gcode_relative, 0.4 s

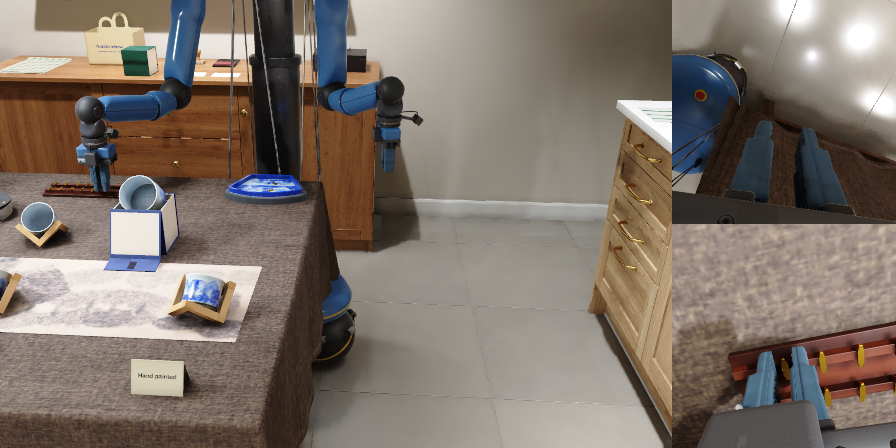R 458 -414 814, 0 0 -100, 0 -100 0, 15. L 331 399 858, 0 0 -100, 98 21 0, 22. Base. Camera 2149 398 1515, -90 -7 -42, -8 100 0

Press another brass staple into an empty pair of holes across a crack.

T1 G91 G1 X0.0 Y0.0 Z-2.2 A0.0 B0.0 C0.0 S0.0
